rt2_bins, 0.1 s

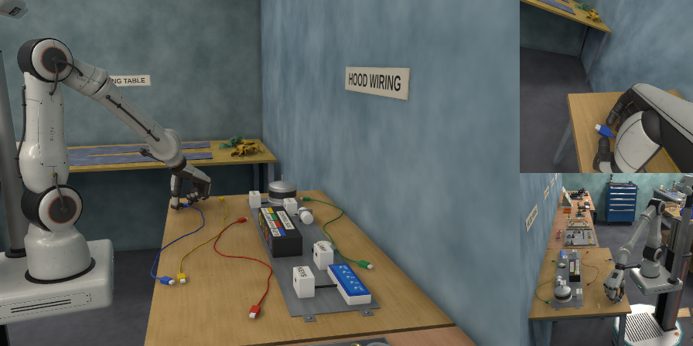R 435 308 -7, -9 10 -99, 78 63 -1, 14, tips 24 41 154, 25 92 156, 9 62 105, -14 57 94, -30 56 84. Base. Camera 251 -1172 483, 29 93 -24, 95 -30 -2

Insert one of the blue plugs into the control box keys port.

0 128 128 128 128 128 128 232 128 130 128 128 126 128 128 128 128 128 128 128 128 128 128 128 128 128
